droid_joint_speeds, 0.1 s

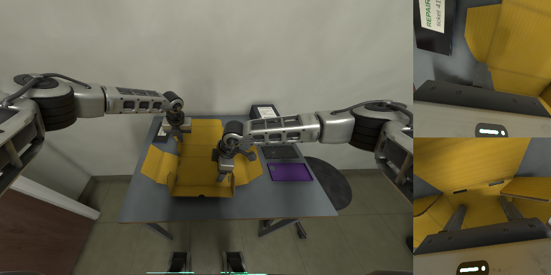R joints 77 26 -107 99 -104 62 -13, 394 -50 816, 0 14 -99, -100 1 0, 78. L joints 86 19 -115 68 -87 62 -130, 536 117 835, 7 0 -100, -1 -100 0, 0. Torso joints 440. Base. Head 0 48. Camera 117 0 1311, 67 0 -74, 0 -100 0

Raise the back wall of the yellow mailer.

[0.00, 0.00, 0.00, 0.01, 0.00, 0.00, 0.01, 0.29, 0.03, 0.05, -0.02, 0.13, -0.04, -0.02, 0.05, 1.00, 0.000, 0.000, 0.000, 0.00, 0.00, 0.00]
